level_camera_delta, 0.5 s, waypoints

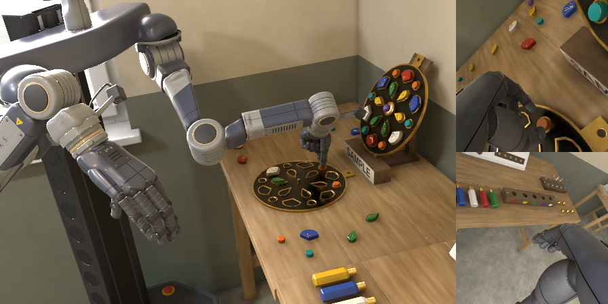R -186 439 633, 0 100 0, 85 0 -53, 96, tips 15 -12 123, 21 106 124, 4 106 125, -13 107 122, -28 104 102. L 185 716 1250, 0 100 0, 7 0 -100, 12, tips 15 -29 124, 15 -69 125, 6 -43 73, -10 -41 65, -21 -39 58. Base. Camera 752, -6 47 88, 99 12 0

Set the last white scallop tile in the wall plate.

R500500500500500500500 L497479649500500500513t500510500i500493500m500500502r500500500l500500500 B500500500
